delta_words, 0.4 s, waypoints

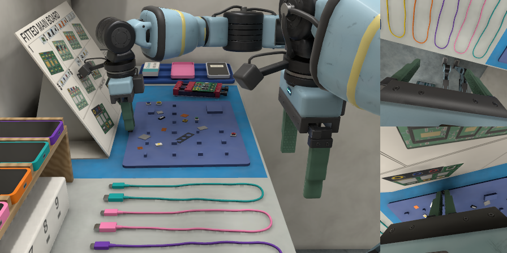R -141 399 899, 8 100 2, -3 -1 100, 8. L 149 284 502, 0 100 0, -4 0 100, 110. Base. Camera 426, 0 41 91, 100 0 0

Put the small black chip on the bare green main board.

R left 12 tipleft 4 open 17 L near 1 B500500500
